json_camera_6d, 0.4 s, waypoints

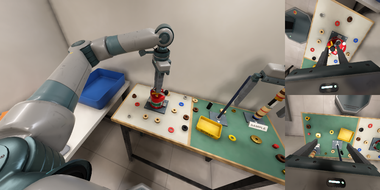R 456 49 429, 0 74 68, -90 -30 33, 128. L 82 -39 594, 0 74 67, -16 -66 73, 34. Base. Camera 1319, 0 -74 -68
{"right": {"position": [0.456, 0.049, 0.429], "rotation": [-0.441, 0.606, -0.662, -0.898, -0.298, 0.325], "gripper": 0.128}, "left": {"position": [0.082, -0.039, 0.594], "rotation": [-0.987, 0.107, -0.120, -0.160, -0.662, 0.732], "gripper": 0.034}, "base": [0.000, 0.000, 0.000]}

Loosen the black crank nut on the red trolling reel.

{"right": {"position": [0.456, 0.049, 0.429], "rotation": [-0.441, 0.606, -0.662, -0.898, -0.296, 0.326], "gripper": 0.128}, "left": {"position": [0.082, -0.039, 0.594], "rotation": [-0.781, 0.423, -0.461, -0.625, -0.529, 0.574], "gripper": 0.000}, "base": [0.000, 0.000, 0.000]}
